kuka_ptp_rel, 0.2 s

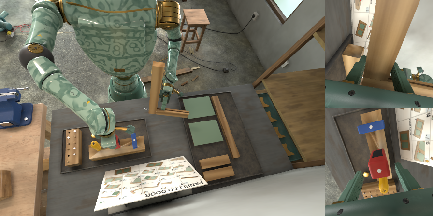R joints 104 -1 -109 54 -99 96 -77, 554 1 248, -1 0 -100, 99 17 0, 66. L joints -32 17 -1 124 139 -7 146, 378 235 140, 97 -26 -2, 2 -1 100, 49. Torso joints 391. Base. Camera 747 124 961, -42 12 -90, 5 99 11

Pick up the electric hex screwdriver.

R: PTP_REL {A1 -2.65, A2 -0.04, A3 -0.47, A4 0.00, A5 -0.83, A6 -2.75, A7 1.14}
L: GRIP(39.5)
